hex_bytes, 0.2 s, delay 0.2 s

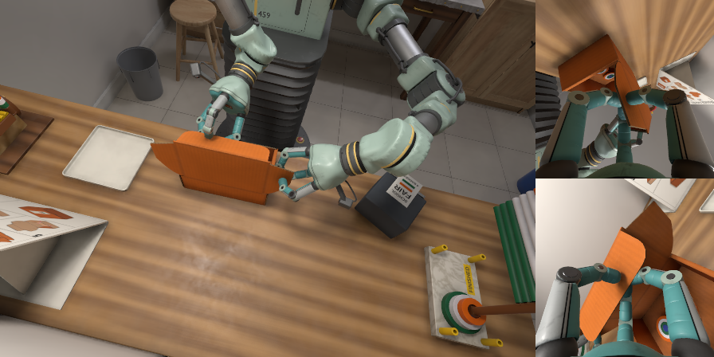R -78 458 339, -39 32 -87, 7 95 31, 6, tips 0 -15 130, 6 8 134, -6 6 135. L 81 494 280, -71 69 10, -15 0 -99, 1, tips 0 10 133, 5 -5 132, -6 -4 132. Base. Camera 633, 9 87 49, 99 -11 0

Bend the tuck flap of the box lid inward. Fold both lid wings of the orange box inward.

8117697506DA7AE7B8D0180077380F8AA866815749873814800800800800800800FFF800800800800800800800800800800800800
